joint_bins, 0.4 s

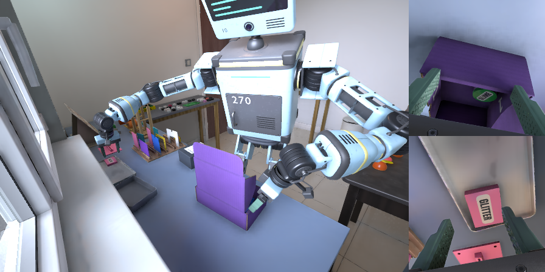R joints 82 65 -75 58 70 -78 104, 466 -668 76, -8 -25 -96, 95 -32 1, 62. L joints 78 47 -75 102 87 -68 -50, 450 155 86, -7 -44 -89, 99 -15 0, 90. Torso joints 456. Base. Camera 944 280 552, -76 -51 -41, -53 85 -7

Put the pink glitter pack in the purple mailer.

127 125 128 121 128 130 126 144 128 128 128 128 128 128 128 209 128 128 128 128
